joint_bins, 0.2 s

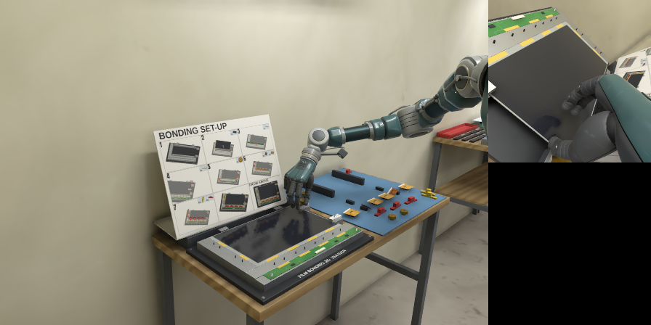R joints -4 60 -5 86 102 -55 -66, 452 -376 59, 8 11 -99, 65 75 13, 40, tips 21 19 125, 24 74 126, 7 74 126, -10 40 66, -21 39 59. Torso joints 784. Base. Camera 693 796 565, -5 -95 -30, -100 5 1

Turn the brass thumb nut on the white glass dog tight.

135 126 126 119 129 123 123 96 126 129 128 128 128 128 128 128 128 128 128 128 128 128 128 128 128 128 128
